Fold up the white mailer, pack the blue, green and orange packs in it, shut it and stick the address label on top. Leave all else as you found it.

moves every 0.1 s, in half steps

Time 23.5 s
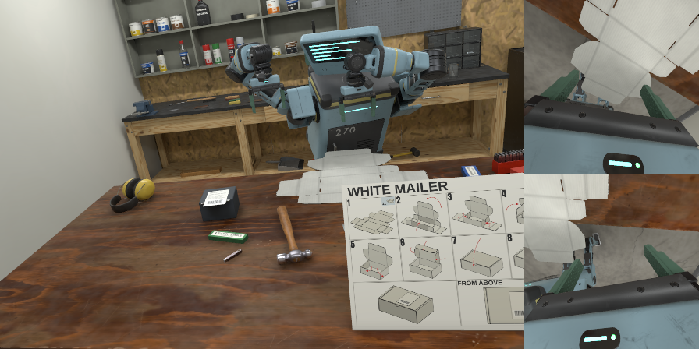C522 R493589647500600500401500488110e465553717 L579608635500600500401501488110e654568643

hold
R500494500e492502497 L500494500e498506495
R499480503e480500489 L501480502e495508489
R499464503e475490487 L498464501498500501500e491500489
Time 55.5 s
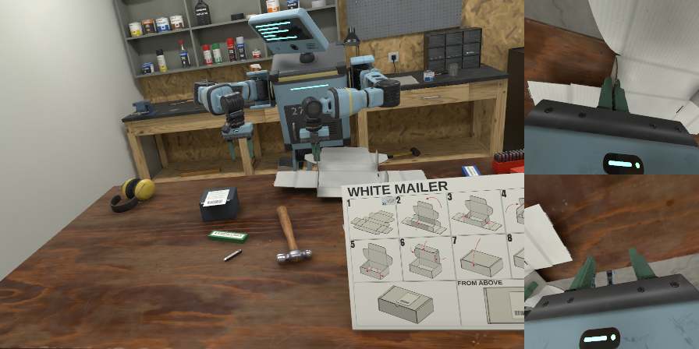C522 R462625619500600500402500518060e426569688 L534640627500600500599500484002e610587641

L500376500
L499376503
L498386501e488430508
L501402502500502500500e494426511
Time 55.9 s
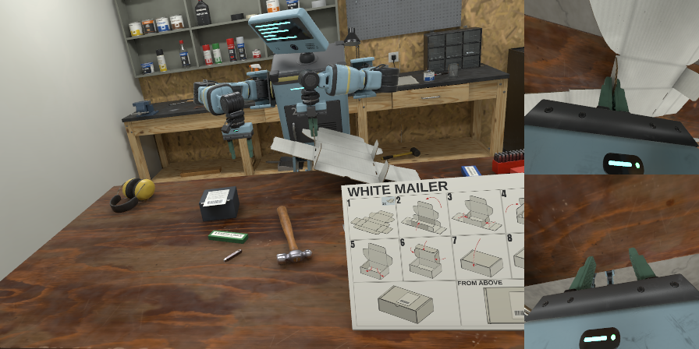C522 R462625619500600500402500518060e426569688 L534617627500600500599500484002e608573641

L507430506500512500500e505442511
L514458511500524500500
L524482515500540500500
L532492518500552500500e537486505
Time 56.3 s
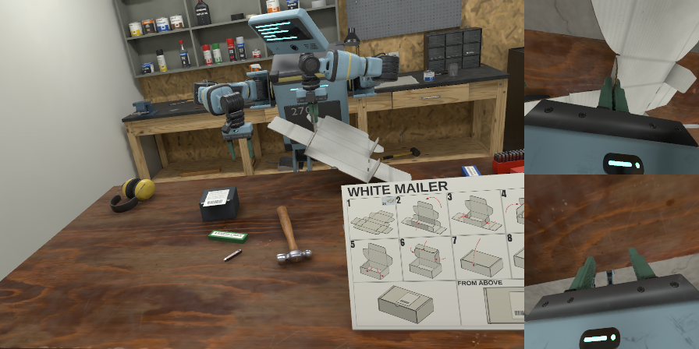C522 R462625619500600500402500518060e426569688 L536603629500600500594500467002e611565643

L539500520500556500500e544486506
L544500515500558500500e546494506
L550502508500558500500
L552500503500556500500
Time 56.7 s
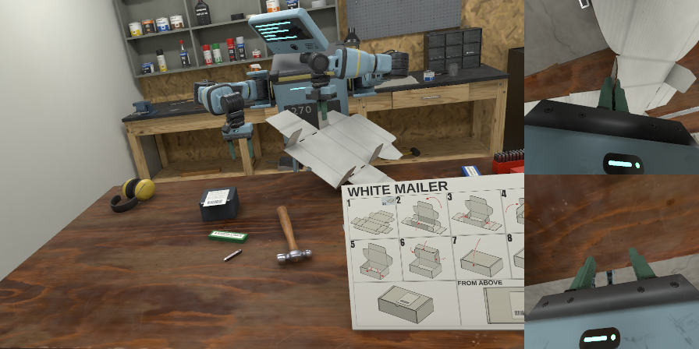C522 R462625619500600500402500518060e426569688 L546603632499600500572500430002e621564644

L556500497499556498500
L558500492501558497500e547494512
L557500486501558497500e549488516
L558498478500556500500
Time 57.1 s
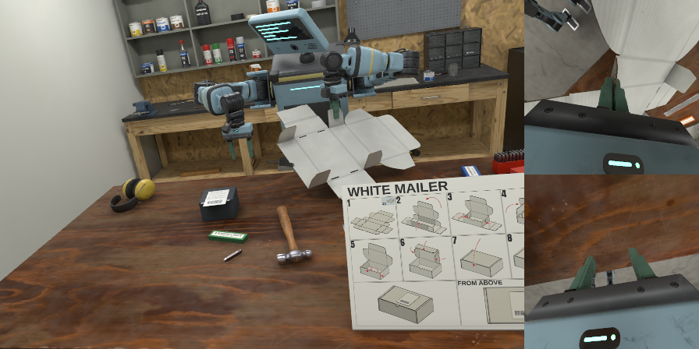C522 R462625619500600500402500518060e426569688 L558603631500600500536500407002e632565647

L559500471500556500500
L559500465499556498500
L556500460499558498500e534502513
L554500454499558498500e533494516
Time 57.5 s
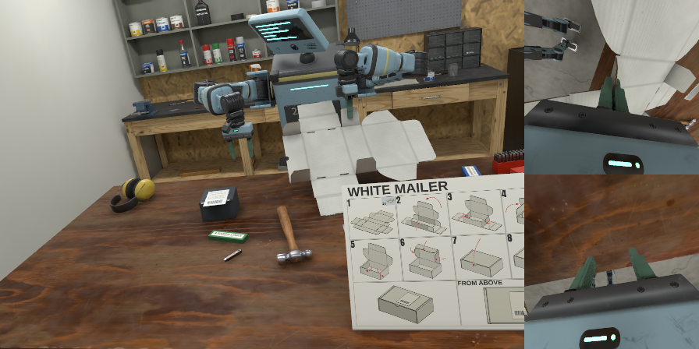C522 R462625619500600500402500518060e426569688 L570603624500600500494500400002e641567649

L551498447499558498500e525496513
L548498441499556498500
L544500437499556498500
L540502432500558500500
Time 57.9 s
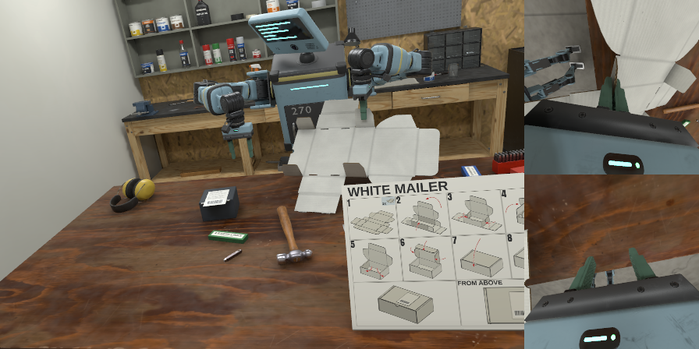C522 R462625619500600500402500518060e426569688 L581603611500600501454501411002e644568651

L534500428498558501500
L530500425497558499500
L522500422497558499500
L516500418499558498500
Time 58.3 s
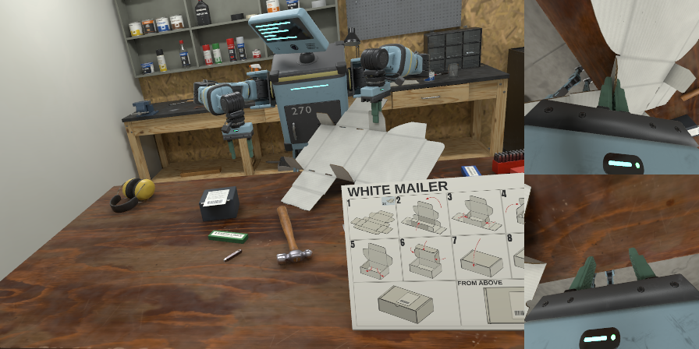C522 R462625619500600500402500518060e426569688 L587603598500600501424500435002e640569648

L508500415499558498500
L503500418497556499500
L499500433497546499500
L498502451497534499500
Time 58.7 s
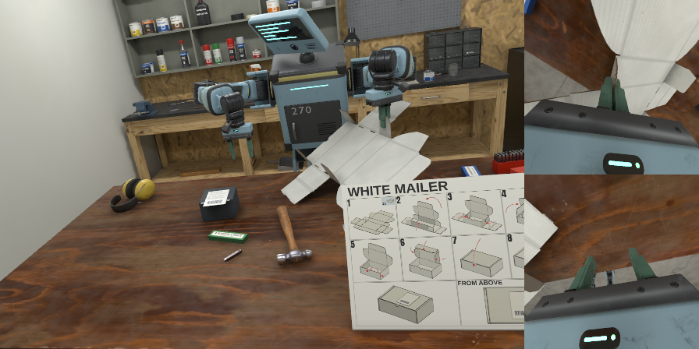C522 R462625618500600500402500518060e426569688 L589604579500600501403500475002e625568644

L497510473497518499500
L498526490
L500556500
L500586500
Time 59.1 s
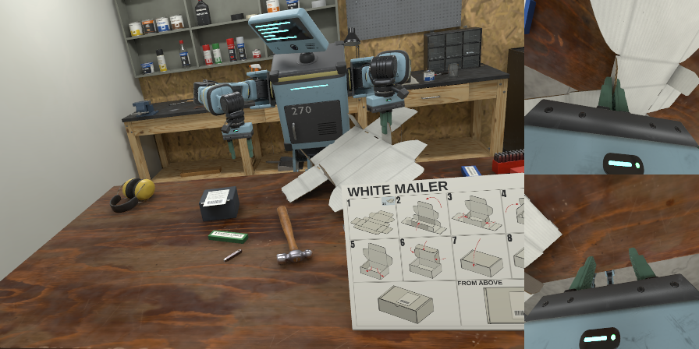C522 R462625619500600500402500518060e426569688 L589610576500600500402500482002e622571643

L500610500
L498622501
L500624500
L500614500
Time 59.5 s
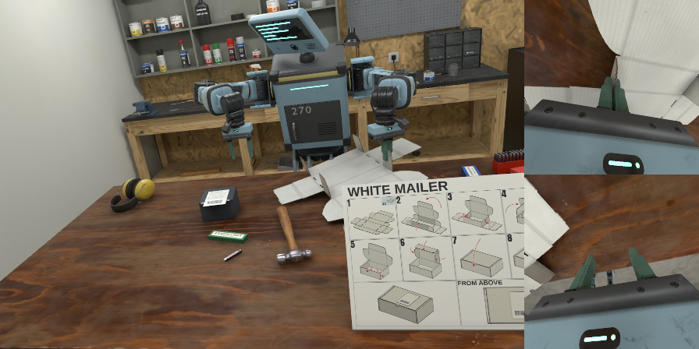C522 R462625619500600500402500518060e426569688 L589632576500600500402500482002e626583643

L500590500
L500562500
L500530500
L500510500
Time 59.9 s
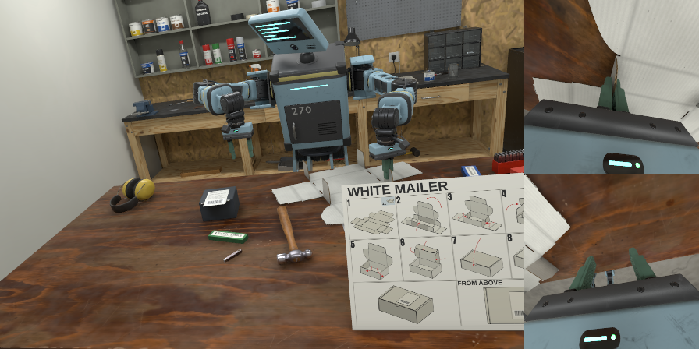C522 R462625619500600500402500518060e426569688 L589649576500600500402500482002e626590643

hold
hold
R554502504500500500536 L498500501500502500524
R609504508 L498494501
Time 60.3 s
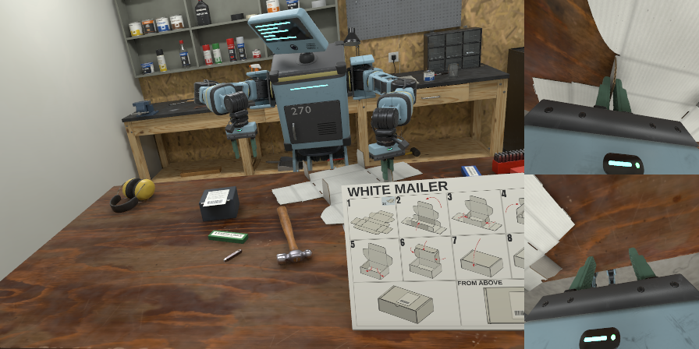C522 R469625619500600500402500518067e427569687 L588649576500600500401500483015e626591643

R636506510 L502460499
R633506509e562490453 L502422499
R631504509500500500500e567490455 L500400500
R625504510e571492457 L497408508500500500508
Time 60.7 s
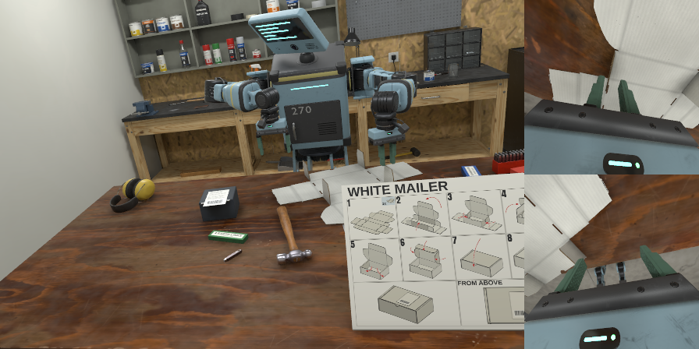C522 R494627621500600500402500518096e440567677 L589636575500600500401500483026e626584643

R611506509e567494464 L487444534498504501500
R600506508 L478482563496508500500e557488514
R584504506 L471502583496510500500
R550500504 L463500600496514500500
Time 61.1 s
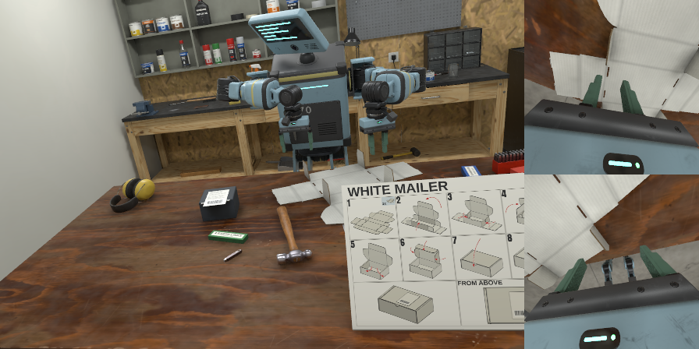C522 R518628623500600500402500518096e454567670 L583629589500600497401500489034e636580645

L458502613496516500500
L454504619496516500500
L453504620496516500500
L454502619496516500500
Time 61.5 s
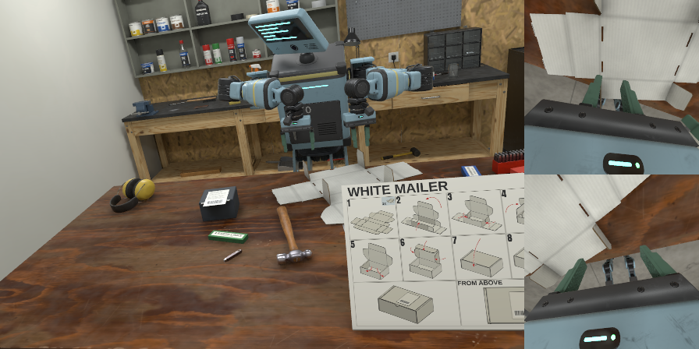C522 R518628624500600500402500518096e455567670 L574629614500600492400500501034e644581649

L457504620496514500500e506494504
L457504620496514502500e493490499
L454504619496516502500
L454504619496516502500
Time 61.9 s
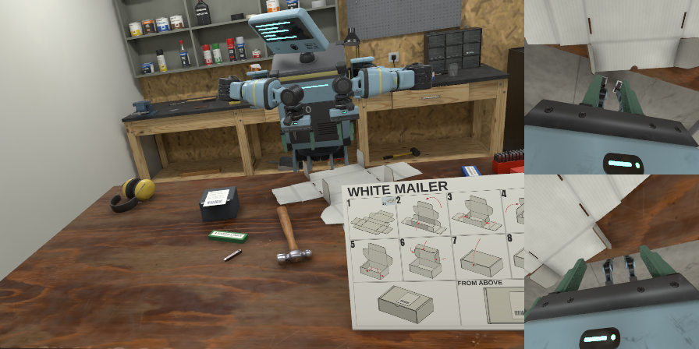C522 R518628624500600500402500518096e455567670 L565630640499599488401500512034e643579649

L458502608496514502500
R500498500 L475502568498510501500
L491502524
hold
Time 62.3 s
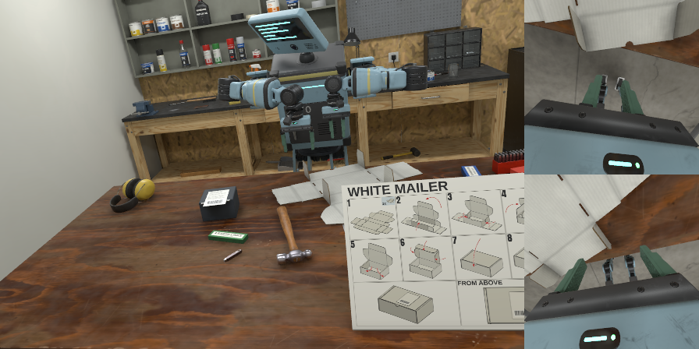C522 R518628624500600500402500518096e455566670 L560630651498599486402500518034e638579646

hold
B501500501
B506497511
B515493527
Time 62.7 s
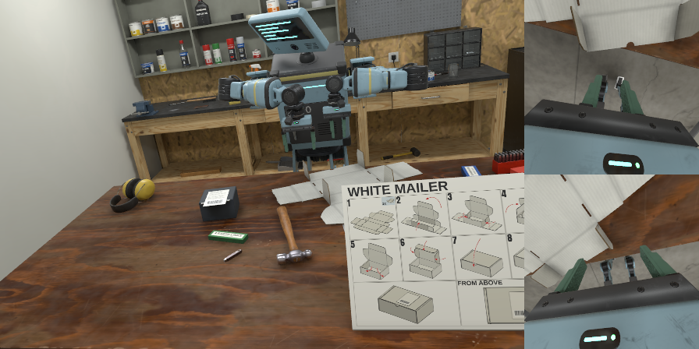C522 R520627622500600499401500515096e456566668 L562629651498599486401500516034e638579647

B525488544
B532485556
B537483564
B538483566
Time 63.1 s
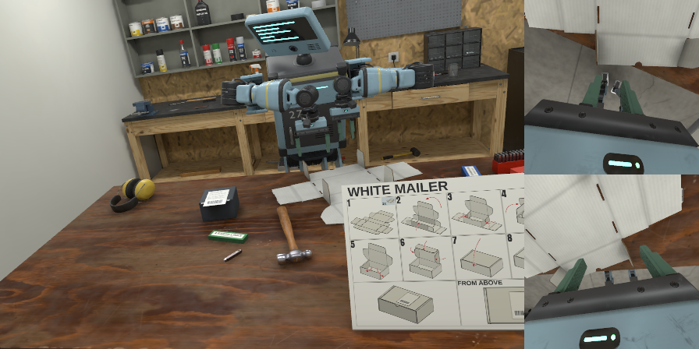C522 R533628605500600500400500499096e461566643 L569630641500599486400500499034e645579650

B536484563
B531486555
B524489542
B514494525
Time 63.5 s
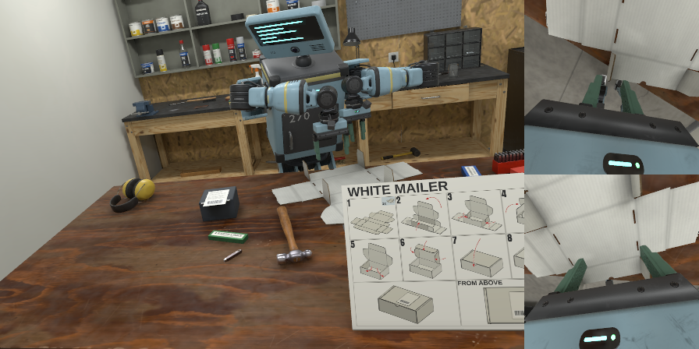C522 R547628593500600500401500484096e472566617 L577630633502599487401500484034e652579655

hold
hold
hold
hold
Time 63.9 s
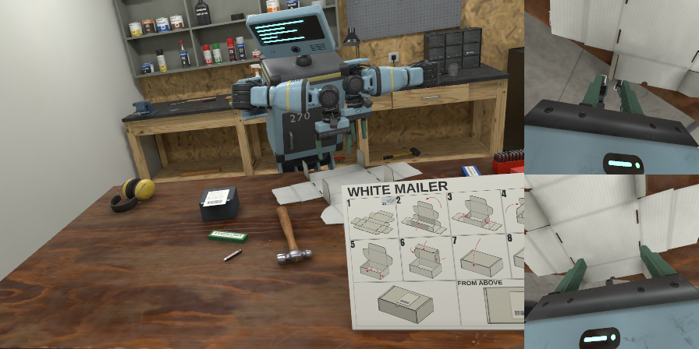C522 R548628594500600500401500483096e473566615 L578630634502599486401500483034e653579656

hold
hold
hold
hold
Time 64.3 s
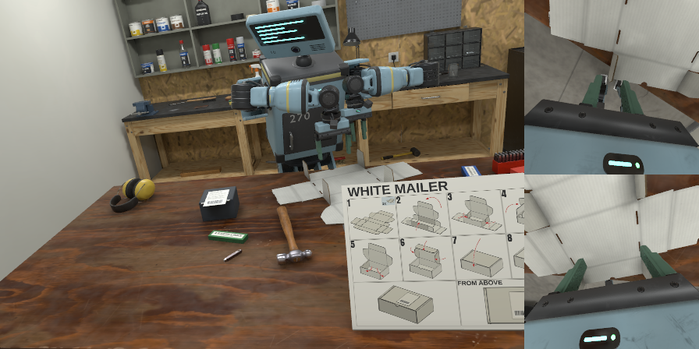C522 R548628593500600500401500483096e473566615 L578630634502599487401500483034e653579655

hold
hold
hold
hold
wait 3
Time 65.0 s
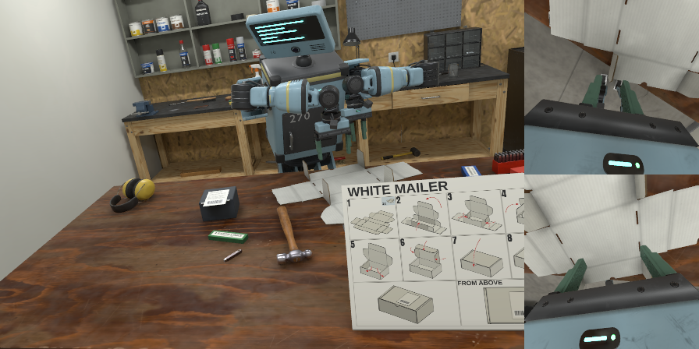C522 R548628593500600500401500483096e473566615 L578630634502599487401500483034e653579655

R503532501
R503564503
R503580503
R504576500500498500500 L500508500500500500514
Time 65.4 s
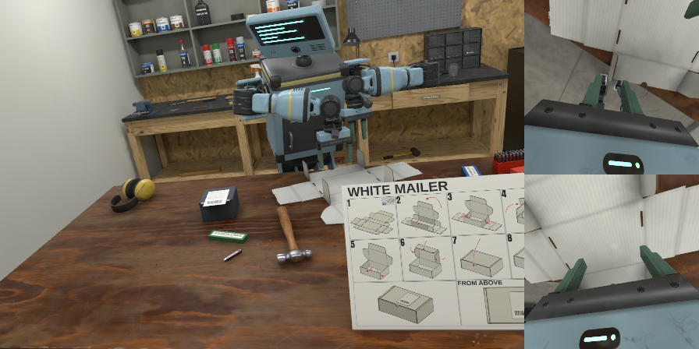C522 R548638594500600500401500483096e474572614 L578630634502599487401500483034e653579655

R503576503 L501546502500498500500
R504574505 L503584503
R503562501 L503586503
R502546499 L503564501
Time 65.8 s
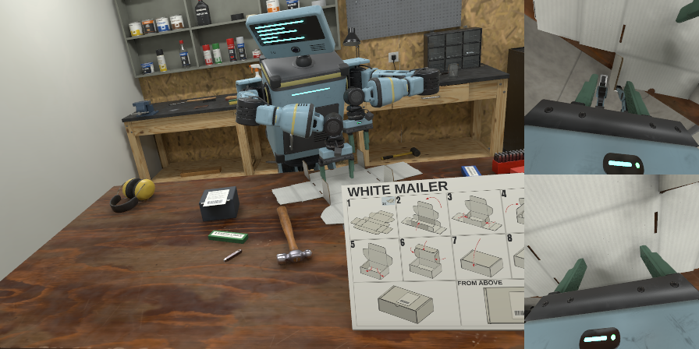C522 R549654594500600500402500482096e476581613 L578643634502599487402500482048e653587656

R500534500 L500534500
R498528501e504508500
R498524501
hold
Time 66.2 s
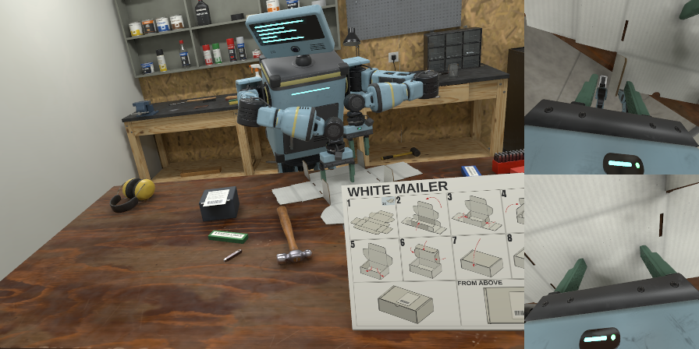C522 R549657594500600499402500482096e477581613 L578648635502599486402500482048e653590656

hold
L500500496500500500497
hold
L501498497500500500497
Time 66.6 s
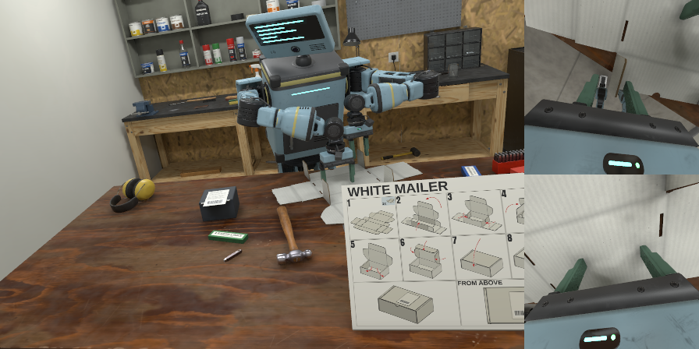C522 R549657594500600499402500482096e477581613 L578648634502599487402500482045e653590656

hold
L501500497500500500497
hold
L501500497500500500497
